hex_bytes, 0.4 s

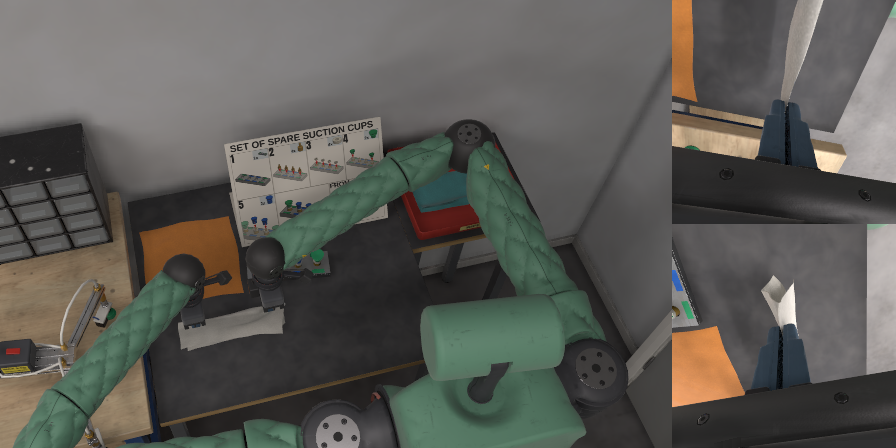R -97 1563 839, 0 100 0, 26 0 -97, 2. L -267 1562 794, -1 100 0, 26 0 -96, 2. Base. Camera 2602, 3 82 57, 100 -4 0

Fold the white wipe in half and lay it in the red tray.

B747AB801800800800FFFB6C7B17F6800800800FE1800800800
